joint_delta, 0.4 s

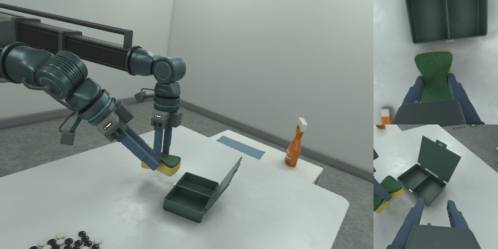R joints -17 181 184 31 -53 -46, 890 194 151, 45 58 -68, 79 -61 1, 40. L joints 12 162 201 0 -87 4, 810 328 76, 5 1 -100, 27 -96 1, 41. Torso joints 576. Camera 1250 -214 449, -53 77 -36, 78 61 15

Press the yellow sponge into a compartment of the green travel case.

R500500500500500500499 L506554536499517506497
